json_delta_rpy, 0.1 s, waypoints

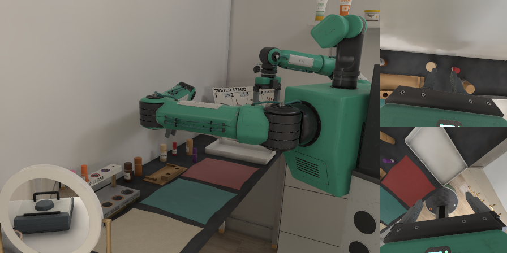R 486 -123 266, 0 0 -100, 0 -100 0, 110. L 728 208 119, 31 13 -94, 40 -92 1, 36. Base. Camera -581 1009 567, 79 -55 -26, -56 -83 3

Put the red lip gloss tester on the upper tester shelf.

{"right": {"position": {"x": -0.1, "y": 0.7, "z": 0.5}}, "left": {"position": {"x": 19.0, "y": -27.1, "z": -16.8}, "rotation": {"roll": 0.0, "pitch": -0.4, "yaw": 1.0}}}
